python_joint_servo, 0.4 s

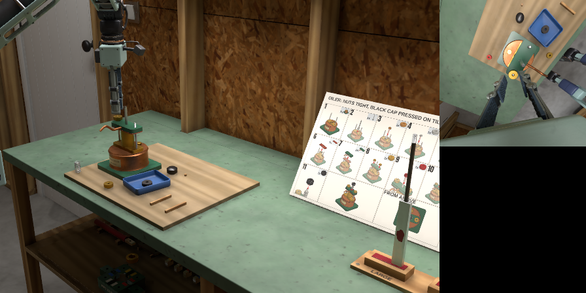R joints 21 52 58 90 -47 65 -88, 556 145 204, 0 1 -100, -71 -70 0, 34. Torso joints 427. Base. Camera -304 -1131 650, 66 66 -36, 70 -71 0
arm.servo_j([0.372, 0.908, 1.006, 1.563, -0.813, 1.136, -1.535])
arm.gripper.move(0.034)
torso.move(0.427)
base.move(0.000, 0.000, 0.000)

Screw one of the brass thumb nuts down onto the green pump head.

arm.servo_j([0.439, 1.014, 1.160, 1.565, -0.965, 1.223, -2.381])
arm.gripper.move(0.033)
